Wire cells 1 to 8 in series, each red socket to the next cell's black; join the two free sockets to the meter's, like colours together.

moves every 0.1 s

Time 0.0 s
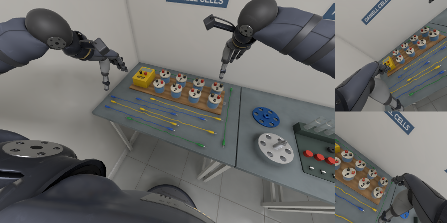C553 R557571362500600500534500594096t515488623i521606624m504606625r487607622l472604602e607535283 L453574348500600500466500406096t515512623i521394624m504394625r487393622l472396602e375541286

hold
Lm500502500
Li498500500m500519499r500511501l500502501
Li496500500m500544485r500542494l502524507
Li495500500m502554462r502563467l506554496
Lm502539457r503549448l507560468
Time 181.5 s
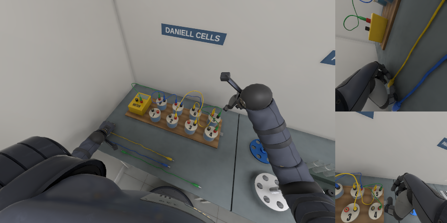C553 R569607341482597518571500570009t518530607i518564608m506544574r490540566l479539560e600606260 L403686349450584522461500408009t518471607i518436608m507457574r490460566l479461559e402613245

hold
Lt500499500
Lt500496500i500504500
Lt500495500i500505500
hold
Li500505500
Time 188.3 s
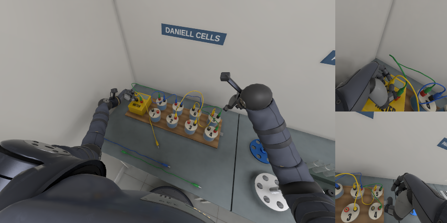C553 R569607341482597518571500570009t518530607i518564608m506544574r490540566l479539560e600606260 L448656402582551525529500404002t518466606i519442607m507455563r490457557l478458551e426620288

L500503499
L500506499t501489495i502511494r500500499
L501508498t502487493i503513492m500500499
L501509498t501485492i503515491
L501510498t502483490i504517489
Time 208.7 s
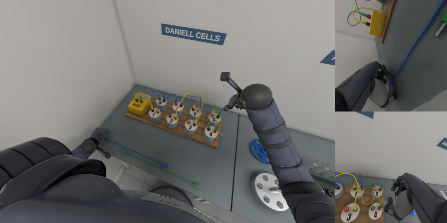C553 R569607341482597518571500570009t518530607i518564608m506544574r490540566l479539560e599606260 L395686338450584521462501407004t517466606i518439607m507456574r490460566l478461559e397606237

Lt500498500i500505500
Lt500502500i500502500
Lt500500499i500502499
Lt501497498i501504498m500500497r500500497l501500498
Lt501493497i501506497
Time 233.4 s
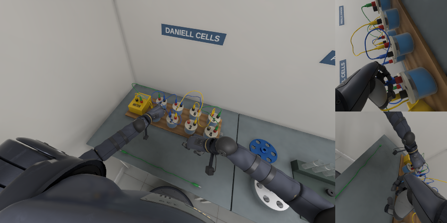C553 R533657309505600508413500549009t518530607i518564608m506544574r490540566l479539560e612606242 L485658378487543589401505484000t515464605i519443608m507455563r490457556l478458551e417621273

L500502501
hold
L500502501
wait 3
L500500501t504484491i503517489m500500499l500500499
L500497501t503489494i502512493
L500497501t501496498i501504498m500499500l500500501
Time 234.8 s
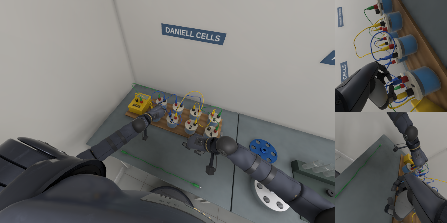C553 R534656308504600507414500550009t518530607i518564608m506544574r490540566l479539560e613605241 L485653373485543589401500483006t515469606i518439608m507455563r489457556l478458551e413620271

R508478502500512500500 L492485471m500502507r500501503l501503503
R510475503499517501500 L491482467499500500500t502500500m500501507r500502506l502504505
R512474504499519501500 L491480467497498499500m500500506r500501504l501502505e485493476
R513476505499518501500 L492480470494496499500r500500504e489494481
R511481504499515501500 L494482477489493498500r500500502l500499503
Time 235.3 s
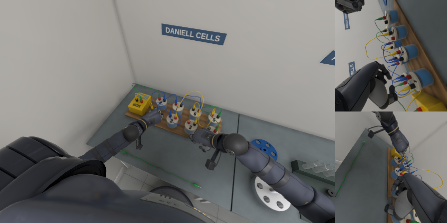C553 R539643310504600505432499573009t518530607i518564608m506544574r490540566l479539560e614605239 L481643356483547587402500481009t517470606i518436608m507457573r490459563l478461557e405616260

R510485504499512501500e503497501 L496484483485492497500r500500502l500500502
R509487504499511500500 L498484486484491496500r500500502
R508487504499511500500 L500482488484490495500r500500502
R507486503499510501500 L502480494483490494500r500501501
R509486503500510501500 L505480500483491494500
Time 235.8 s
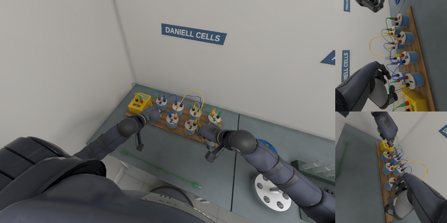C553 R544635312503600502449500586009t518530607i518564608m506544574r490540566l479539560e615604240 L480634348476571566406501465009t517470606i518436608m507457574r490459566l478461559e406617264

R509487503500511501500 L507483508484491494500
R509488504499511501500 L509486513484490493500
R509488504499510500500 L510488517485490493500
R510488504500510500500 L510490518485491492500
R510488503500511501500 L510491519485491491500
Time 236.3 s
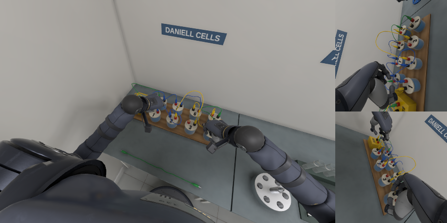C553 R549629314502600501467500594009t518530607i518564608m506544574r490540566l479539560e615603240 L484628354478590538414500449009t517470606i518436608m507457574r490460566l478461559e419620281

R511489503500511501500 L510492519485491491500
R512489504500510501500 L510492519486491490500
R512490504499510501500 L511492518487490490500
R513491504499510500500 L511491518487490490500
R513492505500509500500 L512491518488491490500
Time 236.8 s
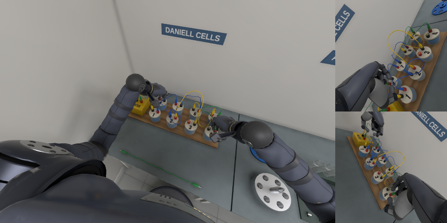C553 R555623316501600500486500599009t518530607i518564608m506544574r490540566l479539560e615603241 L491624363491599510424500435009t517470606i518436608m507457574r490460566l478461559e433620294

R515494506500506500500 L515492516491493492500
R516496505500503500500 L517493513495496495500
R511497503 L512495508498498497500
R504499501
hold
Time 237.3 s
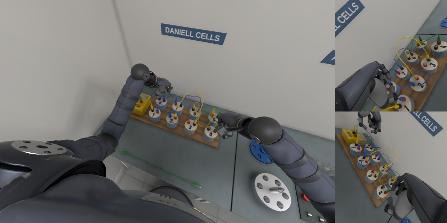C553 R561621318500600500492500600009t518530607i518564608m506544574r490540566l479539560e617601241 L497621368500600500429500429009t517470606i518436608m507457574r490460566l478461559e440618300

hold
hold
hold
hold
Le485493505
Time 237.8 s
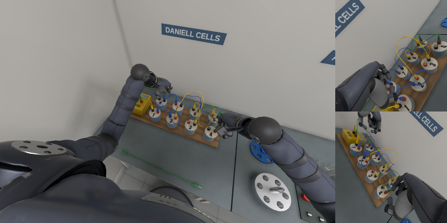C553 R561621318500600500491500600009t518530607i518564608m506544574r490540566l479539560e617601241 L497621368500600501429500429009t517470606i518436608m507457574r490460566l478461559e440618300

Le473487510
Le471485511
Le476486510
hold
hold
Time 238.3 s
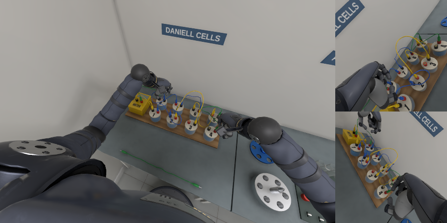C553 R561621318500600500491500600009t518530607i518564608m506544574r490540566l479539560e618601240 L497621368500600501429500429009t517470606i518436608m507457574r490460566l478461559e429612305

hold
hold
hold
B499500500
B490500500
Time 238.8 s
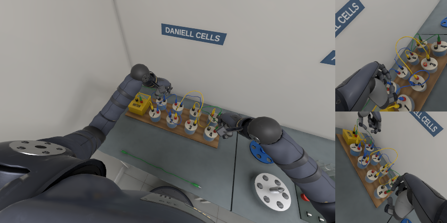C553 R561621318500600500491500600009t518530607i518564608m506544574r490540566l479539560e617601240 L497621368500600501429500429009t517470606i518436608m507457574r490460566l478461559e429612304

B476500501
B465500505
B464499510
B474499510
hold
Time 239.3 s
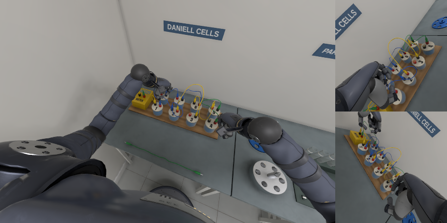C552 R561620319501600501491499600009t518530607i518564608m506544574r490540566l479539560e618601244 L497620369500600501429501429009t517470606i518436608m507457574r490460566l478461559e429612308

L502505509
hold
hold
hold
hold
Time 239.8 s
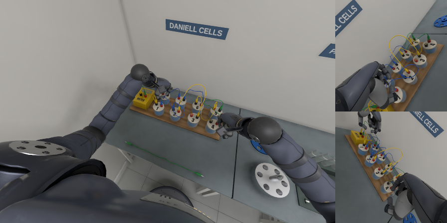C553 R561621318500600500491500600009t518530607i518564608m506544574r490540566l479539560e617601240 L497621368500600500429500429009t517470606i518436608m507457574r490460566l478461559e428612304

hold
hold
hold
hold
R503499499 L506499487 B500500500
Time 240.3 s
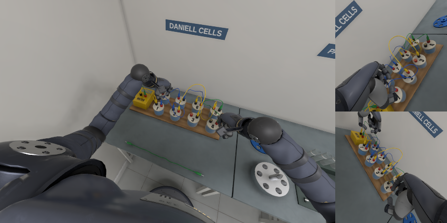C553 R561621318500600500491500600009t518530607i518564608m506544574r490540566l479539560e617601240 L497621368500600500429500429009t517470606i518436608m507457574r490460566l478461559e428612304

R507499500 L512498474500499500500
R512500503 L520500463499498499500
R515501506 L525501457498496499500
R516503508 L528501453497495498500
R516504507 L528501451497495498500
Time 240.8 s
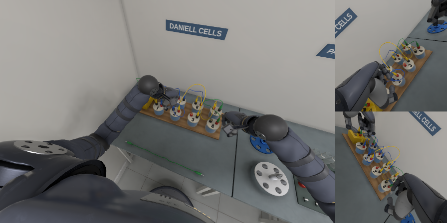C553 R567622321500600500491500600009t518530607i518564608m506544574r490540566l479539560e620599238 L508621349502600498433500426009t517470606i518436608m507457574r490460566l478461559e433618298

R515504505 L528501450497495497500
R514505505 L527501451498494497500
R514506505 L527502451498494498500
R514508505 L527503451498495498500
R514509505 L528503452497495497500e517506489
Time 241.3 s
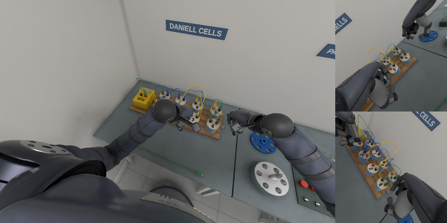C553 R575625324500600500491500600009t518530607i518564608m506544574r490540566l479539560e622597236 L523622323507600495441500419009t517470606i518436608m507457574r490460566l478461559e446625287

R513510505 L527506452497495497500e510501500
R512510505 L526513454498495497500e510503493
R512510506 L524522456498495497500e510508477
R513508505 L521532461498495497500e503510469
R514507505 L518540467498495497500e495509468
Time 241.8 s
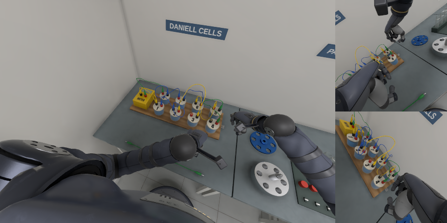C553 R582630327500600500491500600009t518530607i518564608m506544574r490540566l479539560e623597233 L537631299513599493449500414009t517470606i518436608m507457574r490460566l478461559e450628279

R514506506 L514547474498495497500e489506471
R515506506 L510550480498495497500e486504474
R515505506 L507553486498495497500e485502478
R515504506 L505554490498495496500e487501482
R515502506 L503554493499495497500e489501486
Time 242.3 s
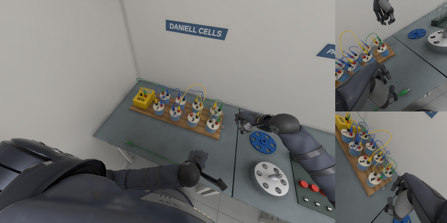C553 R590633330500600500491500600009t518530607i518564608m506544574r490540566l479539560e624596233 L543659289520598490458500409009t517470606i518436608m507457574r490460566l478461559e444630266

R514501506 L502552496499496498500e493501489
R511501505 L501541498e497500493
R508501503 L500528500500499499500e498500497
R504500502 L500515500
L500506500
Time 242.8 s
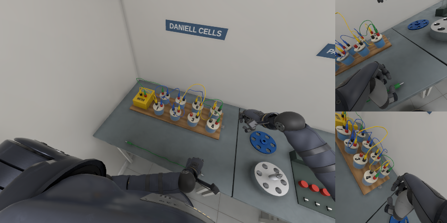C553 R595634332500600500491500600009t518530607i518564608m506544574r490540566l479539560e624594233 L544678287522597491462500408009t517470606i518436608m507457574r490460566l478461559e442630263

L500501500
hold
hold
R500500500 L499507499
L498514498500499500500
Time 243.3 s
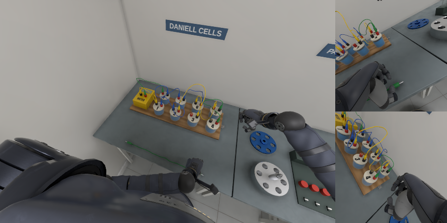C553 R595634332500600500491500600009t518530607i518564608m506544574r490540566l479539560e624594233 L543680287522597491462500408009t517470606i518436608m507457574r490460566l478461559e442630263

L499517498
L500514499
L500511500
L500508500
L500505500
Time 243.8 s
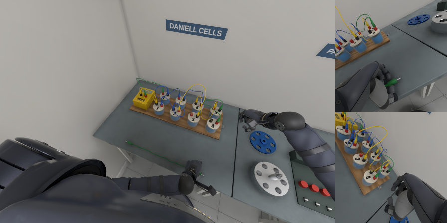C553 R595634332500600500491500600009t518530607i518564608m506544574r490540566l479539560e624594233 L544686287522597491462500407009t517470606i518436608m507457574r490460566l478461559e443630261

L499503500
hold
hold
Lt500496500i500504500
Lt500495500i500505500
Li501505500
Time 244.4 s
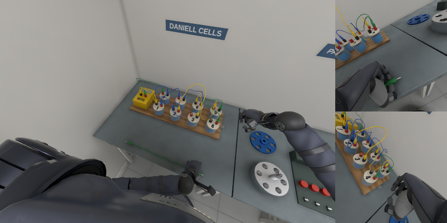C553 R595634332500600500491500600009t518530607i518564608m506544574r490540566l479539560e625594233 L543687287522597491462500407003t517466606i518439608m507457574r490460566l478461559e443630261

Li501505500
Lt500502500i500501499
Lt500499499i500503498m500500499r500500499l501500499
Lt501495497i501505497m500500497r500500497l501499497
Lt501494497i501506497
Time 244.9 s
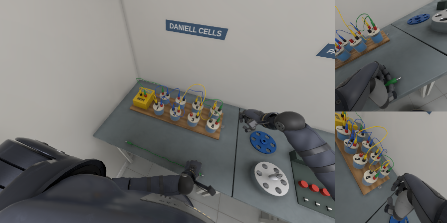C553 R595634332500600500491500600009t518530607i518564608m506544574r490540566l479539560e624594233 L543687287522597491462500407002t518466605i519442607m507456572r490460564l479461557e443630261

Lt501493497i501507497m500500497r500500497l501499497
Lt500496499i500505499m500500497r500500497
Lt500498500i500502500m500500497l500500498
Lt500498499m500500497r500500497l500500498
Lm500500497r500499498
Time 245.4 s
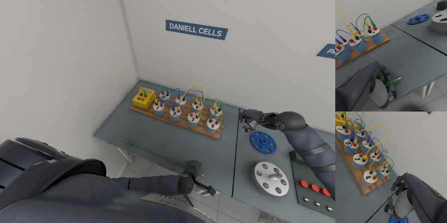C553 R595634332500600500491500600009t518530607i518564608m506544574r490540566l479539560e625594233 L543687287522597491462500407002t518466606i518442608m507456567r490460560l479460554e443630261

L501499501m500499498l500499499
R501500502 L502493504
R502500505 L503485508r500499499
R502499508499502500500 L505477513501504502500e504499516
R503499509499503499500 L506473516502508505500e507498524
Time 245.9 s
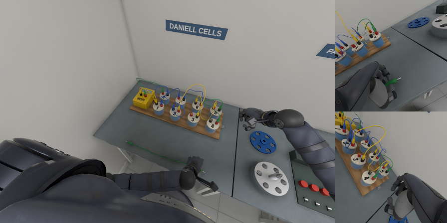C553 R596633335500600500493500600009t518530607i518564608m506544574r490540566l479539560e624595235 L545680291520598491459500409002t518466606i518442608m507455565r490458558l478459553e443630265

R503499508500503499500 L506476515504512508500e509497526
R502499507 L505480512505514509500e511496526
R502498506500502500500 L505482511506515510500
R503498505500503500500 L505483511507516510500
R502498505500503499500 L505483511508516509500
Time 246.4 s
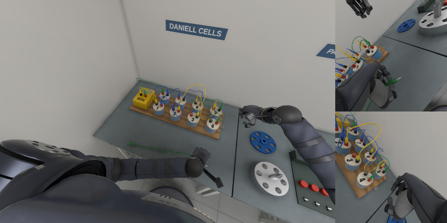C553 R598633338501600500498500600009t518530607i518564608m506544574r490540566l479539560e623595238 L547669298501600499436500423002t518466606i518442608m507455565r490458558l478459553e449628278

R502498506500502499500 L505484512508516509500
R501498506500502500500 L505484513508516508500
R502498505500503500500 L505484513509516507500
R502497505 L505485513509516507500
R502496505500502499500 L505486513510516507500
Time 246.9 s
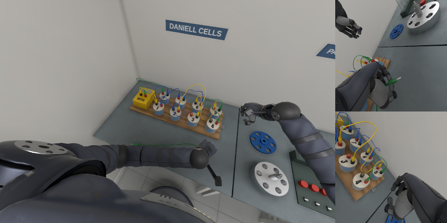C553 R599632341502600499502501600009t518530607i518564608m506544574r490540566l479539560e622595241 L549661306489598517416500446002t518466606i518442608m507455565r490458558l478459553e453624290

R502497505500502499500 L505486513510515506500
R502497505500503500500 L505486514510515505500
R501497505 L506487515511516504500e503487524
R502496505500502499500 L506488515511516504500
R502496504500502499500 L506488515511516503500
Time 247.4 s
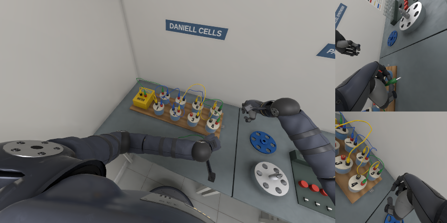C553 R600630344503600499506501600009t518530607i518564608m506544574r490540566l479539560e621595244 L552654314488591540404500472002t518466606i518442608m507455565r490458558l478459553e456617302

R501496504501503500500 L506489516511516502500
R501496504 L505490516512515502500
R501496504500502499500 L506491516512515501500
R502496505499502499500 L506492517512516500500
R502496505500502500500 L506493518511516500500i501504498
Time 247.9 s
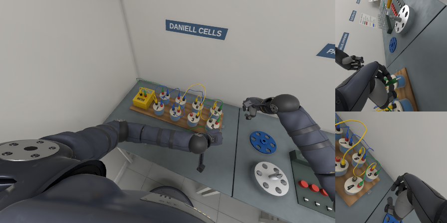C553 R601628347503600499510501599009t518530607i518564608m506544574r490540566l479539560e620595247 L556648324501579561400500501002t518466606i518442608m507455565r490458558l478459553e453611311

R502496505500503500500 L506494519511516499500i501503498
R501496505 L507495518512516498500
R501497505500502499500 L506497519512516498500
R502497505500502499500 L506498519511516497500
R502497505500503500500 L506499519511515496500t501497499
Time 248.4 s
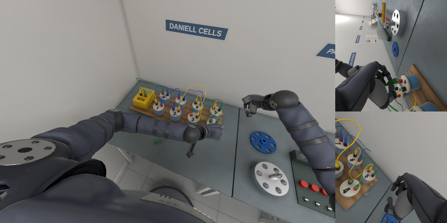C553 R602626349504600499515500599009t518530607i518564608m506544574r490540566l479539560e619594250 L560646335524564573405500531002t518466606i519442608m507455565r490458558l478459553e448604318

R502497506500503500500 L507500519511515496500t501498499
R502498505 L507501519511516495500
R502498505500502499500 L507501519510516494500i500503499
R502498506500502499500 L506501520510516494500
R502498506500502500500 L507500520510516493500
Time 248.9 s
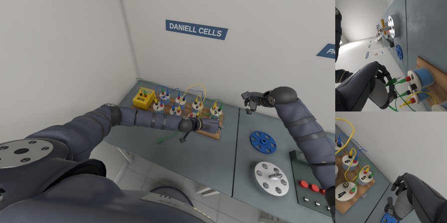C553 R603625352505600499519500598009t518530607i518564608m506544574r490540566l479539560e618593253 L565645345550546573418500557002t518466606i518442608m507455565r490458558l478459553e445599322

R502499505500502500500 L507502519509516492500
R502499505500502500500 L507503519509516492500
R502499507 L508504521509516492500
R503499508500501500500 L509506523507515492500
R503499507 L507510520504510494500
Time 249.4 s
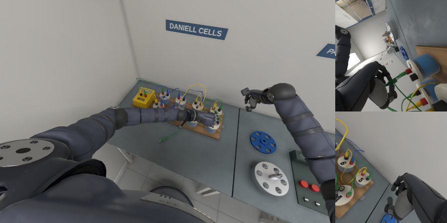C553 R604624356504600498521501598009t518530607i518564608m506544574r490540566l479539560e616593256 L570647357575526561436500577002t519466606i518442608m507455565r490458558l478459553e450601320

R503499506 L505512515502505497500
L503508508501502499500
R500499501 L502503504
hold
R500500500
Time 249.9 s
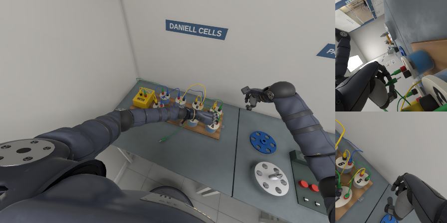C553 R605624357504600498521501598009t518530607i518564608m506544574r490540566l479539560e616592257 L571650360577524559439500579002t519466606i518442608m507455565r490458558l478459553e456603319

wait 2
R500500500
hold
Lt499497499i501504498
L501502500501500499500t499496499m500500499r500499499l500500499
L501505500502500498500i501505498m500500498r500499498
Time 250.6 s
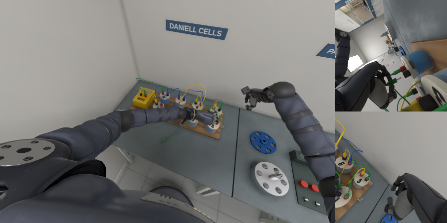C553 R605624357504600498521501598009t518530607i518564608m506544574r490540566l479539560e616592257 L571651360577523560439500579002t517466606i519442608m507455565r490458558l478459552e456603319

L501506499502500498500l500499498
L501504499t501495498
L500503499
L500503500
L500503500
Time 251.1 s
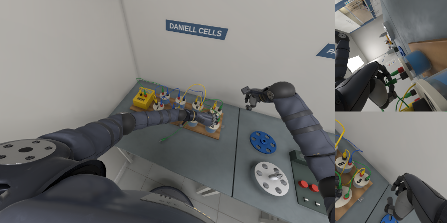C553 R605624357504600498521501598009t518530607i518564608m506544574r490540566l479539560e616592257 L572653360577521560439500579002t518466606i519442608m507455563r490458556l478458551e458605317

L500503500
hold
hold
hold
hold
